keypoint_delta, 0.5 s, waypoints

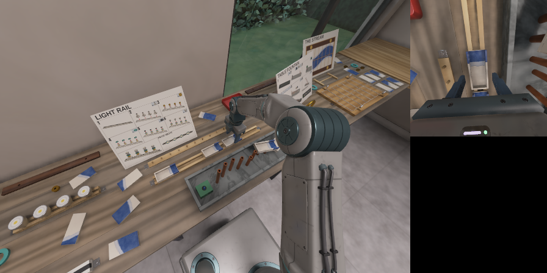R 146 647 465, 1 100 -1, 49 -1 -87, 62. Base. Head 60 54. Camera 717, 0 81 58, 100 0 0

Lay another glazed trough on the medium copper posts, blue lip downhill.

R501540500499500500499501500 B500500500
